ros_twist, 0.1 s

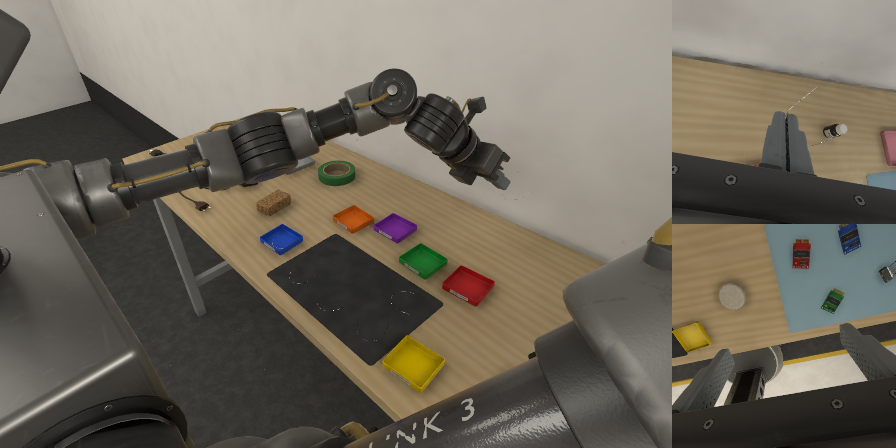R 542 -419 283, 0 0 -100, 0 -100 0, 110. L 791 -75 213, 66 -31 -68, -22 -95 23, 1. Camera 123 -395 633, 51 63 -59, 75 -66 -6

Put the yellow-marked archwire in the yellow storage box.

right_twist: {linear: {x: 0.000, y: 0.000, z: 0.000}, angular: {x: 0.00, y: 0.00, z: 0.00}}
right_gripper: {position: 0.110}
left_twist: {linear: {x: -0.104, y: -0.019, z: -0.046}, angular: {x: 0.21, y: 0.29, z: -0.24}}
left_gripper: {position: 0.003}
